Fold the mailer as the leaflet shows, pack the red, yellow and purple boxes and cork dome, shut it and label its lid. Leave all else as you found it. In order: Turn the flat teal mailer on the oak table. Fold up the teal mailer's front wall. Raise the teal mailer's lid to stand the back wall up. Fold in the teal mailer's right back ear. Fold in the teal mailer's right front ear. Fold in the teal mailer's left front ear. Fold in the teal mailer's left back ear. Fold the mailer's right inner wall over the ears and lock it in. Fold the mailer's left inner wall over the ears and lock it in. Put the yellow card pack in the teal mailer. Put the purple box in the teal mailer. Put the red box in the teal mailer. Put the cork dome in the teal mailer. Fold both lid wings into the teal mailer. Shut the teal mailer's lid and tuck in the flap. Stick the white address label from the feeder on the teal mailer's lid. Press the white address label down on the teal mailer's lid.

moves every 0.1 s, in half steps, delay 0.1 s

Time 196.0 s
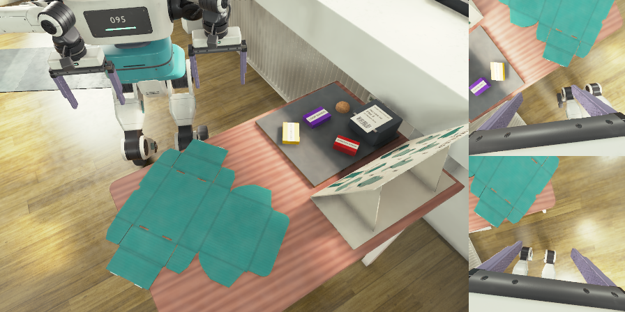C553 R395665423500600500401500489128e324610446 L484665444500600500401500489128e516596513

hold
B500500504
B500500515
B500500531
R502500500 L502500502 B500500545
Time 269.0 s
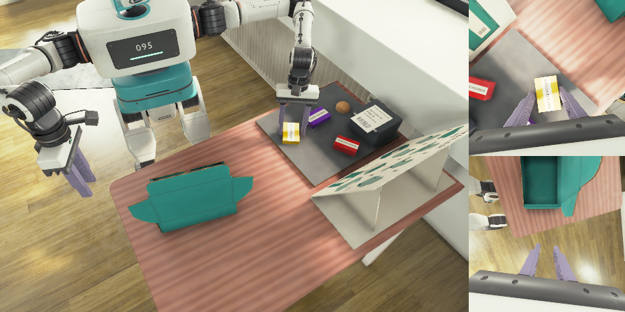C553 R406667352503600491512491401034e341624390 L543712433497597475401500510064e551645525

L500500500500500500497
hold
L500500500500500500497
hold
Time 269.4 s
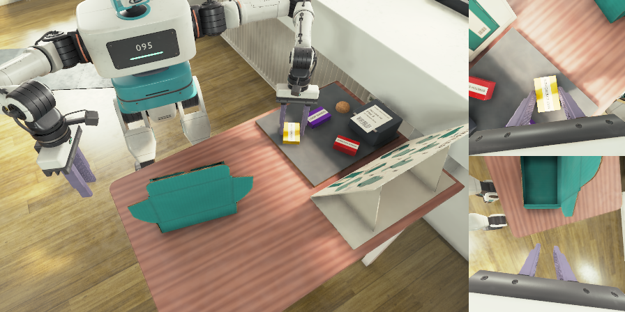C553 R406667352503600491512491401034e341624390 L543712433497597475401500510058e551645525

L500500500500500500497
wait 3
L500490500
L500472500
L500442500
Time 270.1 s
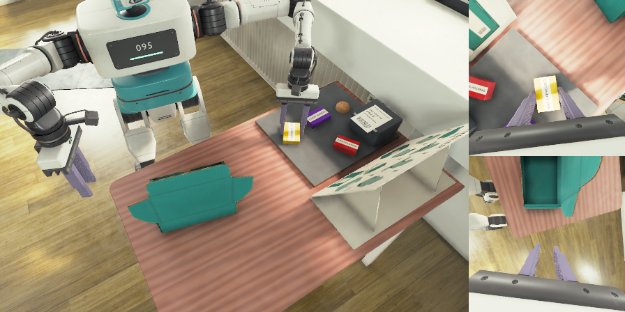C553 R406667352503600491512491401034e341624390 L543711433497597475401500510055e551645525

L500414500
L500426500
L500466500
L500494500
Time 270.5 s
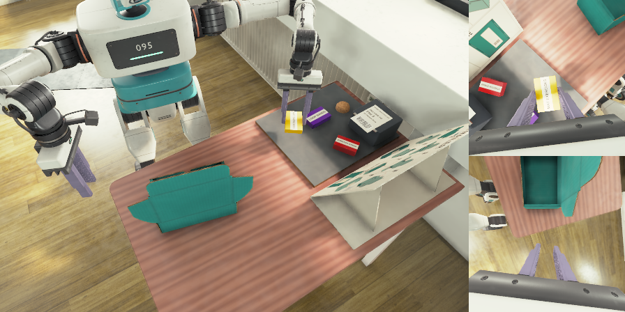C553 R406667352503600491512491401034e341624390 L543696433497597474401500510055e551643524

hold
hold
L488498482500508500500
L469494458500524500500
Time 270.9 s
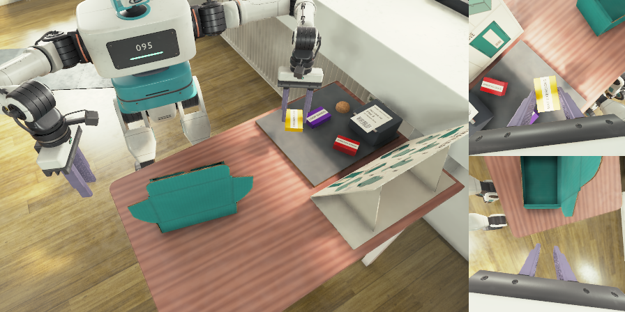C553 R406667352503600491512491401034e341624390 L543695432497597475401500511055e551643524

L448490433500540500500
L432488415500552500500e511454403
L426486404500558500500
L426482402498562500500
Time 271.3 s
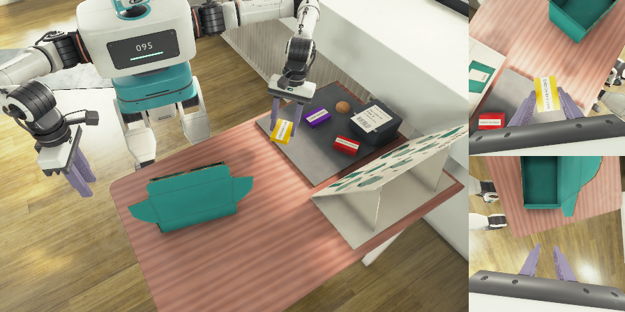C553 R406667352503600491512491401034e341624390 L531693417489597477409500542055e554637508

L420486405498562500500
L415488408498558500500
L408490418500548500500e464478386
L398494430500538502500e458480400
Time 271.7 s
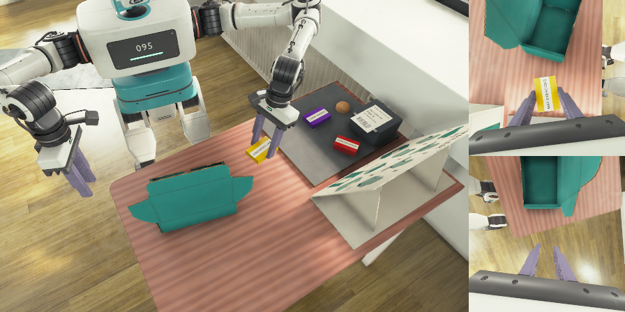C553 R406667352503600491512491401034e341624390 L513690396480597485437500578055e550629481

L390498443498530502500e455486411
L387502451498524500500e452490419
L385502455498518500500e447492423
L383502457498516500500e441494426
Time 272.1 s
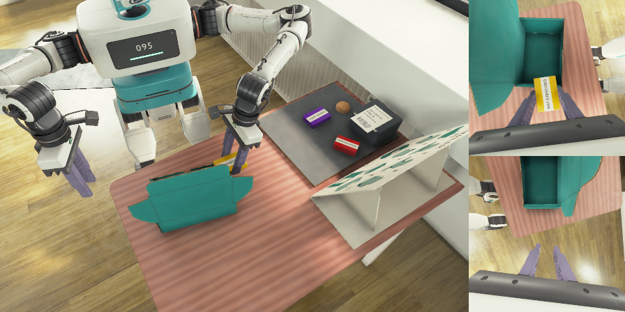C553 R406667352503600491512491401034e341624390 L488690384477597490456499590055e539626460

L384502459498514500500e433496427
L384504459498514502500e426498430
L390516462498514502500
L398538465500514500500
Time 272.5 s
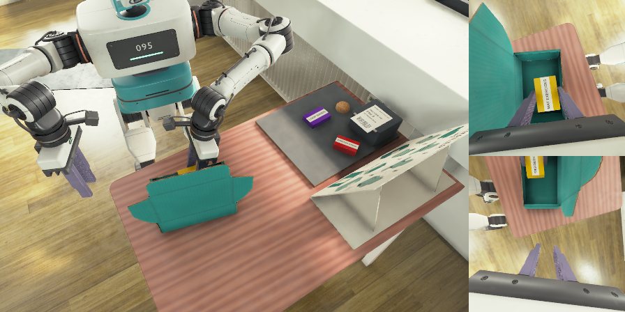C553 R406667352503600491512491401034e341624390 L463691375476597492466500594055e524625444

L427562474500510500500
L465584487e479542479
L495580495498500502500e501536494
L502558500e504524499
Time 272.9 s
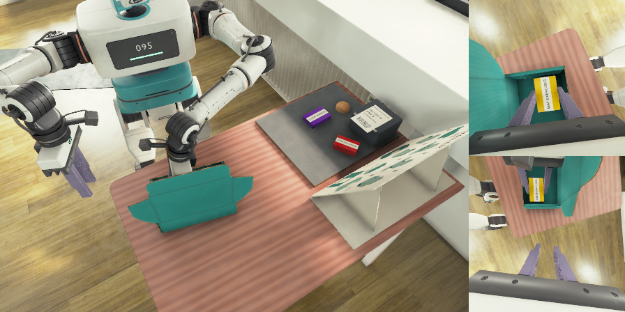C553 R406667352503600491512491401034e341624390 L450706371476597494472499596055e512632434

L502534500
L502520500500500500506
L502510500
hold
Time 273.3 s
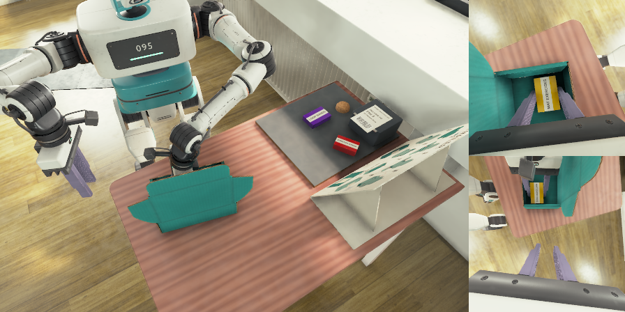C553 R406667352503600491512491401034e341624390 L450713371475597493472499596055e512636434

hold
hold
hold
L500462500
L504422501500498500540
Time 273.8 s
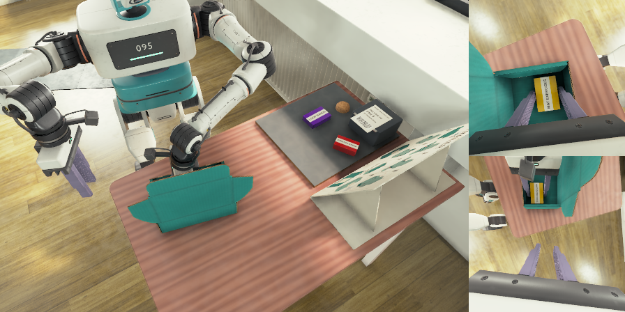C553 R406667352503600491512491401034e341624390 L450713371475597493472499596061e513636434

L525398507500494500540e520448521
L554398519500490500524e540442537
L593430532500482500500e569460559
L623472544500474500500e589484576
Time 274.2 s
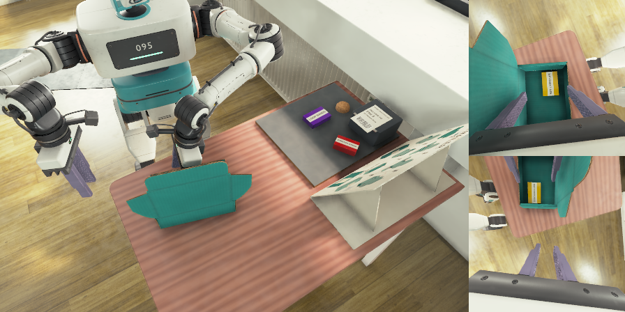C553 R406667352503600491512491401034e341624390 L458692374476597491466500594106e517626438

L639494548502472500500e591498588
L641498550502472500500e581504591
L638498554502468500500e572508596
L636498558502464500500e563508603
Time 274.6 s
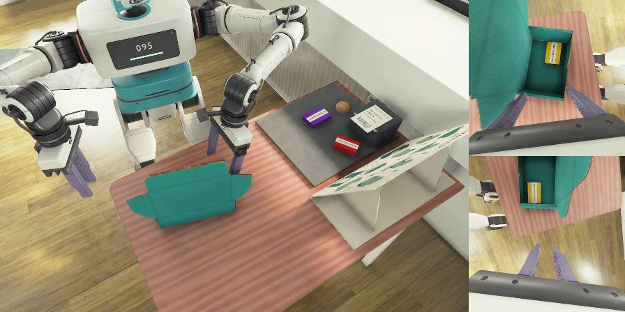C553 R406667352503600491512491401034e341624390 L488690384478596486446500584106e537624457

L633502566502458498500e553510606
L628504573502450498500e546518613
L620506586500440498500e537522622
L613510595500432500500e527530631
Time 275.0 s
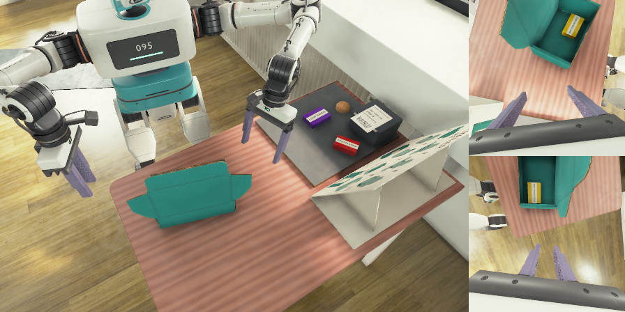C553 R406667352503600491512491401034e341624390 L517690399484597479420500560106e549627481

L606512602502426500500
L605512606502424500500
L605512608502426498500
L605512608502426498500
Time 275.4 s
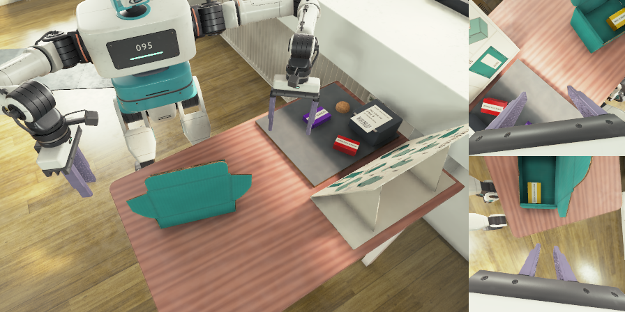C553 R406667352503600491512491401034e341624390 L541692421497596473400499509106e553636510

L605512608502428500500
L601512606502432500500
L583510587502444500500e475540555
L561506562502458498500
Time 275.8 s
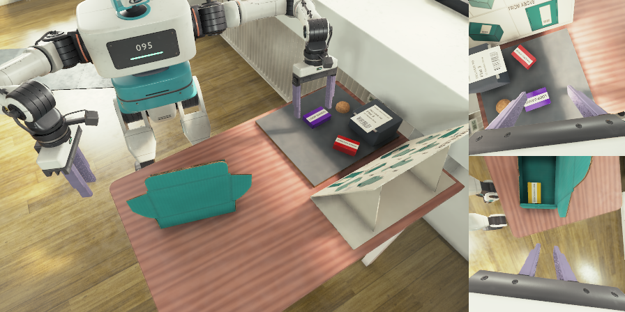C553 R406667352503600491512491401034e341624390 L562695444510596476409499458106e548648532

L532504532502478498500
L511502511
hold
hold
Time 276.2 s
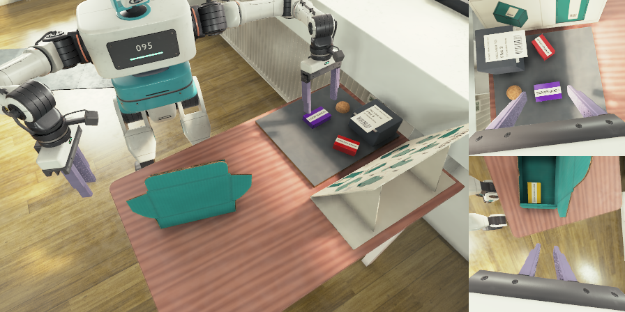C553 R406667352503600491512491401034e341624390 L568696451514597478416499446106e546652537

hold
L500520500500500500497
L500542500
L500556502500498500500
L500558500
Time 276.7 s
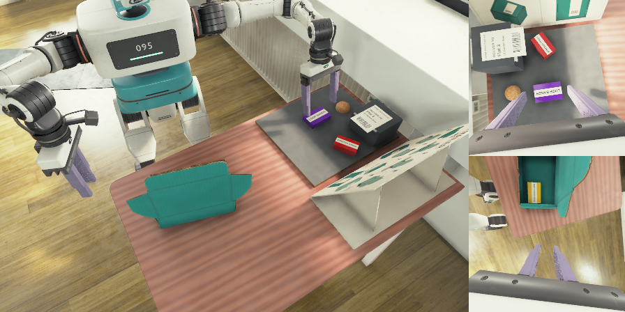C553 R406667352503600491512491401034e341624390 L568700451514597478416500446106e545652537

L500546500
L500530502
L500514502
hold
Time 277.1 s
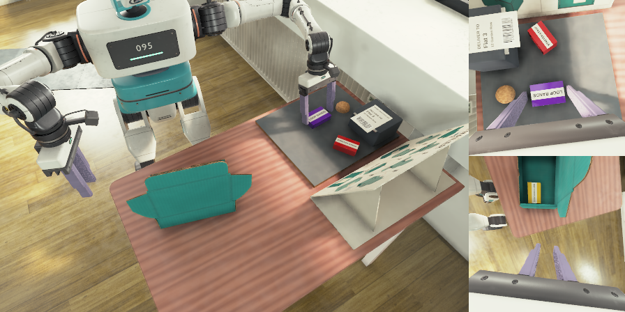C553 R406667352503600491512491401034e341624390 L568710451514597478416500445103e545652539

hold
L498500500500500500497
hold
hold
hold
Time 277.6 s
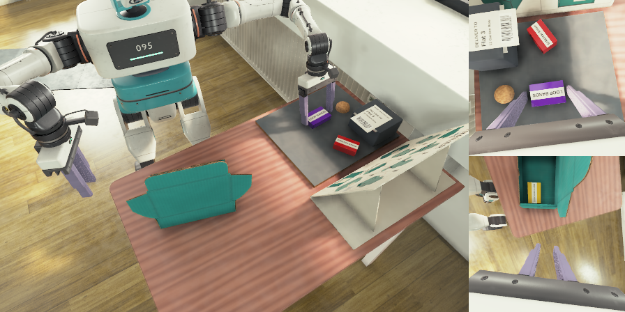C553 R406667352503600491512491401034e341624390 L568711451514597478416500445103e544652539

hold
L500498500500500500497
hold
L500500498500500500497
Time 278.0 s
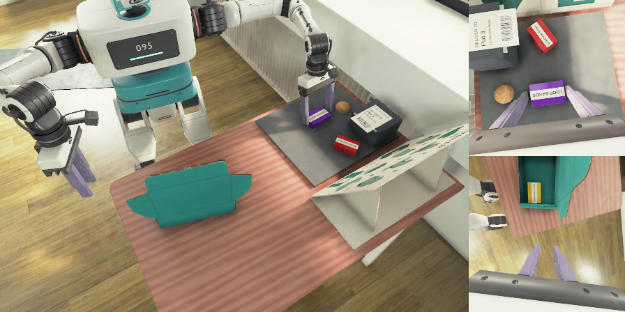C553 R406667352503600491512491401034e341624390 L568711451514597478417500445097e544652539

hold
L500500500500500500497
hold
L500500500500500500497
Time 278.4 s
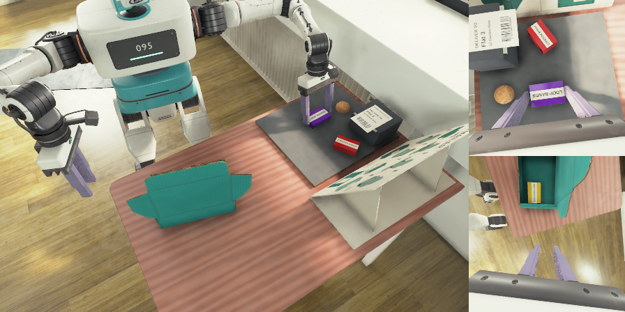C553 R406667352503600491512491401034e341624390 L568711451514597478416500445091e544652539

hold
L500500500500500500497
hold
L502500502500500500497
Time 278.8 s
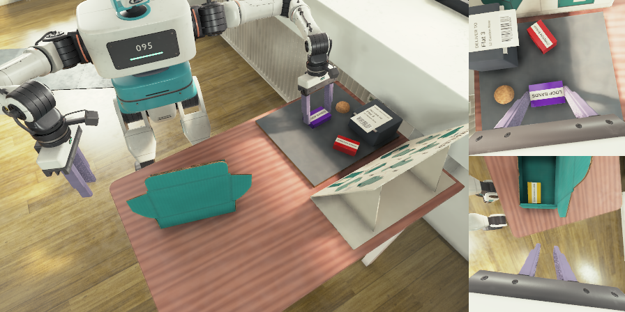C553 R406667352503600491512491401034e341624390 L568711451514597478416500445086e544652539

hold
L500500500
L500498500
L500484500
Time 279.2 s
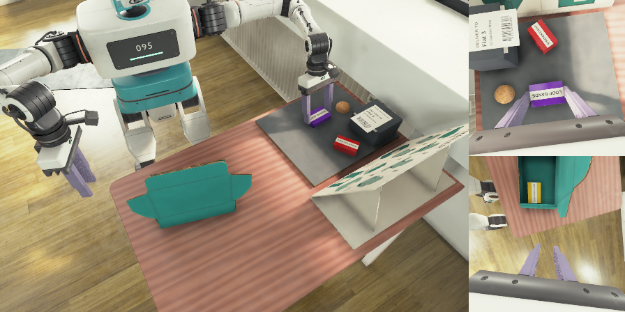C553 R406667352503600491512491401034e341624390 L568711451514597478417500445084e544652539

L500462498e503504492
L500430498e506502489
L500412500e511492479
L498438500
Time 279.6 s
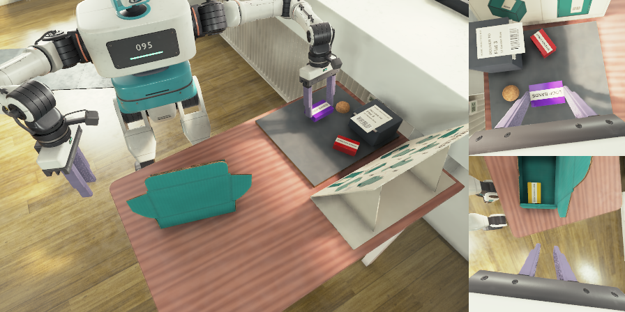C553 R406667352503600491512491401034e341624390 L568699451514597478416500445084e545652538

hold
L502498500
hold
L497500496
